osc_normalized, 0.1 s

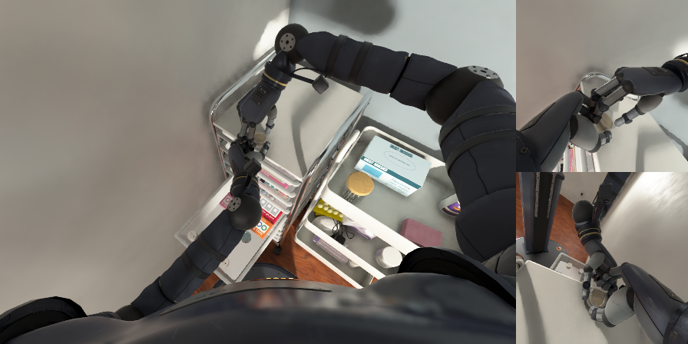R 483 -57 944, 0 0 -100, -57 82 0, 40, tips 17 18 124, 24 74 125, 6 73 125, -10 40 62, -22 40 55. L 480 -58 925, 68 -67 -31, -70 -71 0, 17, tips 14 -27 124, 14 -73 125, 6 -45 63, -10 -43 56, -22 -42 51. Camera 115 -9 1422, 48 -6 -88, -12 -99 0

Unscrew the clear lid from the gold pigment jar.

[0.000, 0.000, 0.000, 0.005, 0.002, -0.019, 0.18, 0.000, 0.000, 0.000, 0.000, 0.000, 0.000, 0.000, 0.000, 0.000, 0.000, 0.000, 0.000, 0.000, 0.000, 0.000, 0.000, 0.000, 0.000, 0.000, 0.000, 0.000, 0.95, 0.000, 0.000, 0.000, 0.000, 0.000, 0.000, 0.000, 0.000, 0.000, 0.000, 0.000, 0.000, 0.000, 0.000, 0.000]
